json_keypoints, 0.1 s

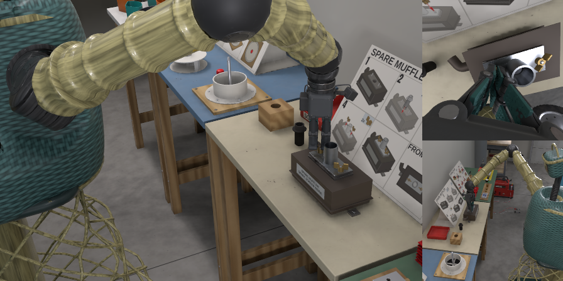R 666 -330 116, 0 0 -100, -54 -84 0, 3. Base. Camera 44 -1318 812, 28 82 -50, 93 -37 -7
{"arm": {"points": [665.8, -330.9, 235.5, 672.2, -320.9, 115.6, 659.9, -339.9, 115.5]}, "base": [0.0, 0.0, 0.000]}

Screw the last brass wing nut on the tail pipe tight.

{"arm": {"points": [666.3, -330.0, 235.1, 675.3, -324.6, 115.2, 658.0, -334.6, 115.1]}, "base": [0.0, 0.1, 0.000]}
